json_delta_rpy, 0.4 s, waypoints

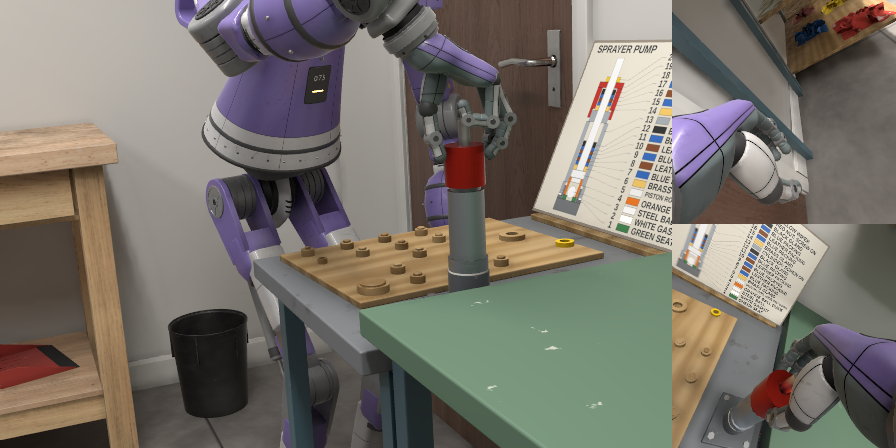R 649 -247 969, 0 0 -100, 48 88 0, 42, tips 14 18 124, 24 76 125, 6 75 126, -10 40 66. L 197 276 435, 0 0 -100, -100 1 0, 34, tips 15 -22 124, 21 -72 125, 4 -71 126, -12 -72 122. Base. Camera 1365 -990 1121, -78 59 -22, 62 78 -7

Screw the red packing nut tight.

{"right": {"position": {"x": -0.4, "y": 0.0, "z": -0.5}, "rotation": {"roll": -0.1, "pitch": -0.1, "yaw": -44.0}, "grip": 0.26, "thumb": {"thumb_x": 3.2, "thumb_y": 21.9, "thumb_z": -5.1}, "index": {"index_x": -2.1, "index_y": -14.2, "index_z": -3.0}, "middle": {"middle_x": 0.0, "middle_y": -11.0, "middle_z": -3.4}, "ring": {"ring_x": 0.0, "ring_y": 0.1, "ring_z": -5.5}}, "left": {"position": {"x": 0.0, "y": -0.1, "z": 0.1}, "thumb": {"thumb_x": -0.5, "thumb_y": -0.1, "thumb_z": 0.4}, "index": {"index_x": -0.1, "index_y": 0.5, "index_z": 0.0}, "middle": {"middle_x": 0.0, "middle_y": -0.1, "middle_z": 0.0}, "ring": {"ring_x": 0.0, "ring_y": -0.4, "ring_z": 0.0}}, "base": {"forward": 0.0, "left": -0.1, "turn_left": 0.0}}
